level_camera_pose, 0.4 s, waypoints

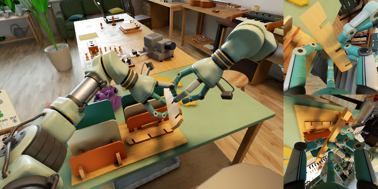R 96 346 427, -68 74 1, -74 -68 0, 42, tips 0 -29 147, 25 15 147, -25 15 147. L 62 381 427, 74 67 -1, 67 -74 0, 53, tips 0 38 146, 28 -16 145, -28 -17 146. Base. Camera 574, -5 61 79, 100 8 0
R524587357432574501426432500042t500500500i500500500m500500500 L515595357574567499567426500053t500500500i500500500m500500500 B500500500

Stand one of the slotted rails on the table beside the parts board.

R518593357433575501425433500015t500513499i487493498m513493498 L516595357574567499567426500037t500489498i500507499m499506499 B499500500
